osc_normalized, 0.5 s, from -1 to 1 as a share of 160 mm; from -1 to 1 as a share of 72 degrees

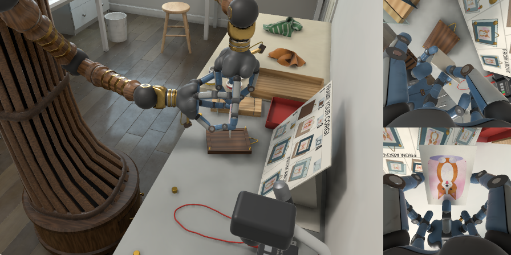R 741 -142 224, 99 12 0, -9 70 71, 135, tips 0 -82 179, 80 1 178, 0 73 179, -74 0 179. L 743 -143 233, 0 0 -100, 99 12 0, 0, tips 0 10 178, 116 0 177, 0 -9 179, -116 0 177. Base. Camera 772 -1023 822, -14 76 -63, 98 20 2

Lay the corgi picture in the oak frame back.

[0.000, 0.000, 0.000, 0.000, 0.000, 0.000, -0.36, 0.000, 0.000, 0.000, 0.000, 0.000, 0.000, 0.000, 0.000, 0.000, 0.000, 0.000, 0.000, 0.000, 0.000, 0.000, 0.000, 0.000, 0.000, 0.70, 0.000, 0.089, -0.001, 0.141, 0.000, -0.088, 0.000, -0.104, -0.001, -0.125, 0.000, -0.071, 0.000, 0.000, 0.000]
